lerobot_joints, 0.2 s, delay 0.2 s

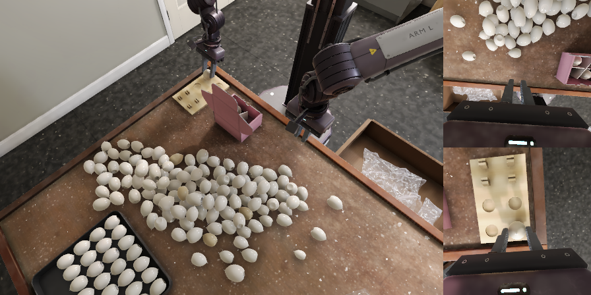R joints 29 51 -79 95 -31 -43 109, 382 -225 802, 26 -2 -97, -8 -100 0, 38. L joints 58 48 -79 86 -74 -20 119, 473 256 933, 1 0 -100, -8 -100 0, 14. Torso joints 902. Base. Camera 879 381 1590, -31 -37 -88, -67 74 -7
{"right_j1.pos": 28.6, "right_j2.pos": 51.4, "right_j3.pos": -78.9, "right_j4.pos": 94.8, "right_j5.pos": -30.5, "right_j6.pos": -42.6, "right_j7.pos": 108.5, "right_grip.pos": 34, "left_j1.pos": 57.8, "left_j2.pos": 47.8, "left_j3.pos": -78.7, "left_j4.pos": 86.0, "left_j5.pos": -74.5, "left_j6.pos": -20.4, "left_j7.pos": 118.8, "left_grip.pos": 13, "t1.pos": 901.6, "forward.pos": 0.0, "left.pos": 0.0, "turn_left.pos": 0.0}

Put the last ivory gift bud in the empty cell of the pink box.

{"right_j1.pos": 30.8, "right_j2.pos": 52.6, "right_j3.pos": -73.7, "right_j4.pos": 103.1, "right_j5.pos": -43.1, "right_j6.pos": -46.6, "right_j7.pos": 117.1, "right_grip.pos": 30, "left_j1.pos": 57.8, "left_j2.pos": 47.7, "left_j3.pos": -78.7, "left_j4.pos": 85.7, "left_j5.pos": -74.3, "left_j6.pos": -20.4, "left_j7.pos": 118.7, "left_grip.pos": 13, "t1.pos": 902.4, "forward.pos": 0.0, "left.pos": 0.0, "turn_left.pos": 0.0}
